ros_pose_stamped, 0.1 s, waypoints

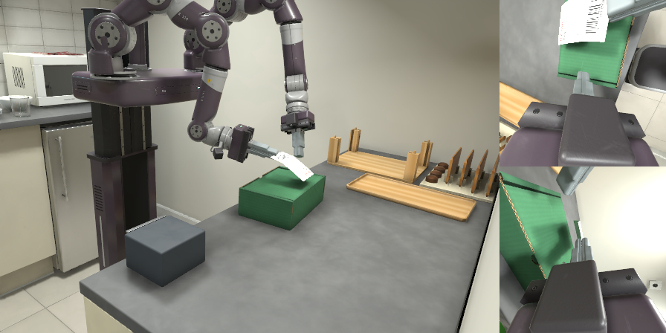R 460 9 153, 94 26 -20, 21 0 98, 0. L 491 119 137, 31 -42 -85, -94 0 -34, 0. Base. Camera 921 -887 443, -49 82 -31, 85 53 5
right_pose: {position: {x: 0.4601, y: 0.0093, z: 0.1533}, orientation: {x: 0.487, y: 0.603, z: 0.513, w: 0.368}}
right_gripper: {position: 0.0002}
left_pose: {position: {x: 0.4914, y: 0.1185, z: 0.1375}, orientation: {x: 0.655, y: -0.705, z: 0.271, w: 0.029}}
left_gripper: {position: 0.0000}
base: {forward: 0.0000, left: 0.0000, turn_left: 0.000}

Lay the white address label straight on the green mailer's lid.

right_pose: {position: {x: 0.4510, y: 0.0037, z: 0.1285}, orientation: {x: 0.488, y: 0.602, z: 0.510, w: 0.374}}
right_gripper: {position: 0.0001}
left_pose: {position: {x: 0.5170, y: 0.0810, z: 0.1396}, orientation: {x: 0.655, y: -0.705, z: 0.270, w: 0.028}}
left_gripper: {position: 0.0012}
base: {forward: 0.0001, left: 0.0000, turn_left: 0.001}
